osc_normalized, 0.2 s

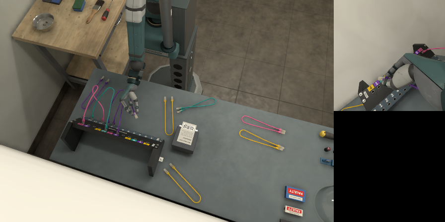R -20 601 1067, -64 67 -38, 73 68 -2, 2, tips 15 34 125, 16 57 126, 7 45 64. Base. Camera -348 933 2090, 16 -34 -93, -95 -30 -5

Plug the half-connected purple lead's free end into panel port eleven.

[0.000, 0.000, 0.000, 0.000, 0.000, 0.000, 1.00, 0.000, 0.000, 0.000, 0.000, 0.000, 0.000, 0.000, 0.000, 0.000, -0.089, 0.000, 0.000]
